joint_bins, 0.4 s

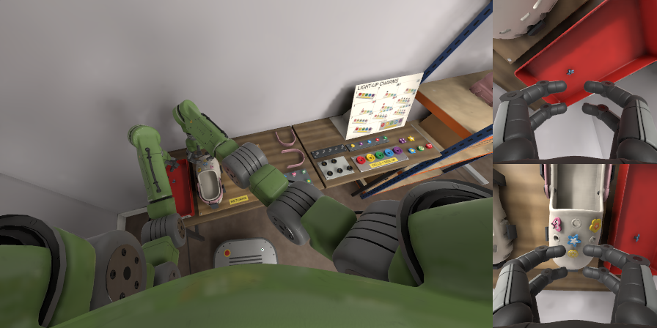R joints -37 46 25 20 143 120 72, 526 163 114, -13 -1 -99, -26 97 2, 22, tips 18 -19 130, 18 19 131, -18 19 131, -18 -19 131. L joints 14 -12 52 74 52 -149 19, 464 330 111, -1 14 -99, -91 41 6, 22, tips 19 19 131, 18 -19 131, -18 -19 130, -18 19 130. Torso joints 758. Base. Head -5 60. Camera 101 -3 778, 50 -4 -87, -9 -100 0

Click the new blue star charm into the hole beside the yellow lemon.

128 111 138 138 135 121 111 43 128 128 128 128 128 128 128 128 128 128 128 128 128 129 128 128 128 128 128 45 128 128 128 128 128 128 128 128 128 128 128 128 128 128 128 128 128 128
